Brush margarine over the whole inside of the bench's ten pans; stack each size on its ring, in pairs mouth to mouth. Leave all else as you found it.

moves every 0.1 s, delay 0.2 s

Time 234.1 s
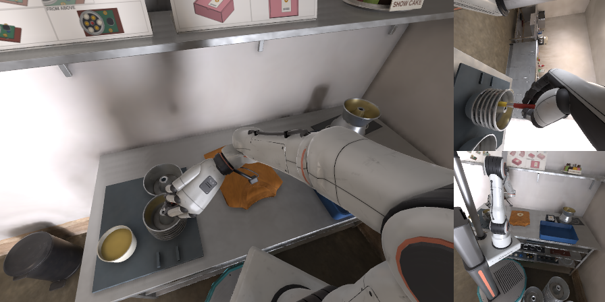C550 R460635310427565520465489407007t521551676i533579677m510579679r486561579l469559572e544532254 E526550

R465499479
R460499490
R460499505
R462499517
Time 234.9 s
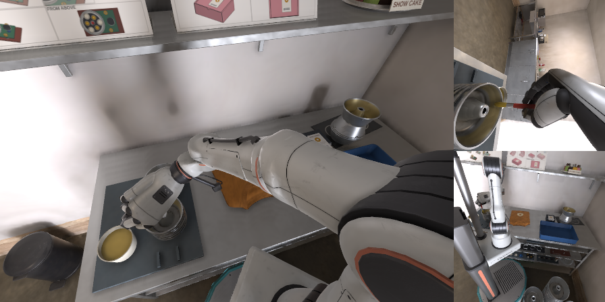C550 R433635307428567519466489407007t520551676i533579677m510579679r486561579l469559572e537533257 E526550

R521512536t502520493i498488495m499492496
R529512527
R535512515t503523492i498486495m499491496
R538512504t503524491
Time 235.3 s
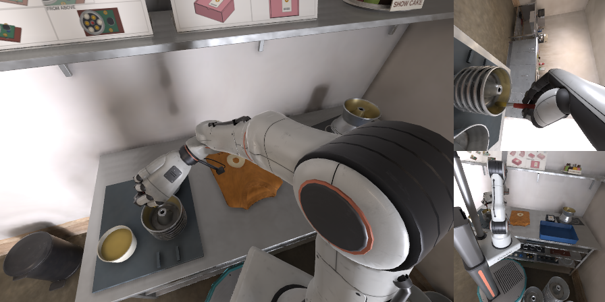C550 R437639324427566518466488407007t520551676i533580677m509579679r486561579l469559572e532538269 E526550

R537508492i497485494
R534503483
R526500475
R518500468
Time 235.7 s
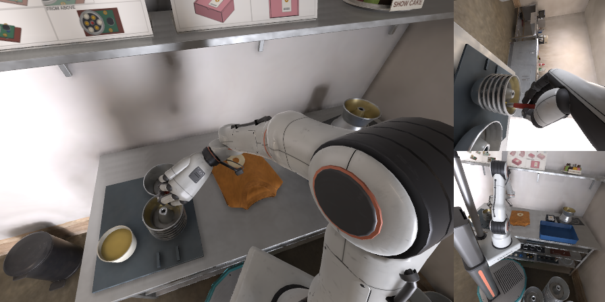C550 R453643324427565518466488407007t521551676i534579677m509579679r486561579l469559572e536537271 E526550

R507500464
R497499463t502522492i497486495
R486499467t502517494i497489495m500494497
R477499472t502520493i497487495m500493496
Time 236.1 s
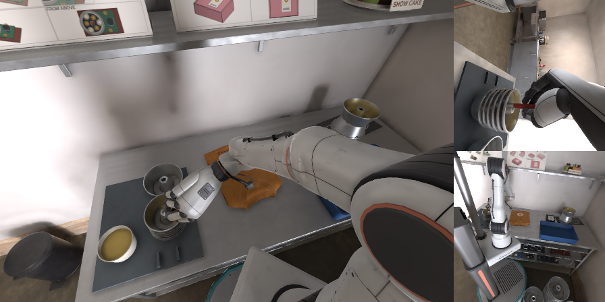C550 R458644311427565519466489407007t521551676i533579677m509579679r486561579l469559572e541534260 E526550

R470499482t503523492i497486495m499491496
R467499491t503525491i498486495
R477499497
R491499499t504524491m500490495
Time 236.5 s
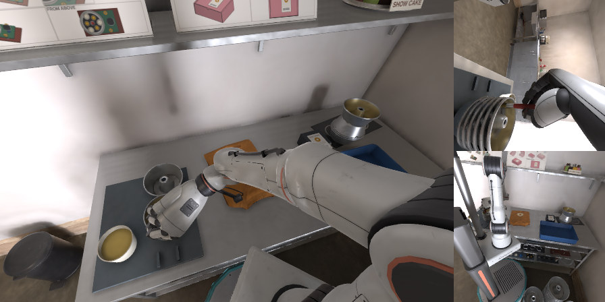C550 R447644301428566520465490407007t520551676i533579677m509579679r486561579l469559572e541532254 E526550

R500498500
hold
Rt504523492
Rt503516495i497490496m499494497
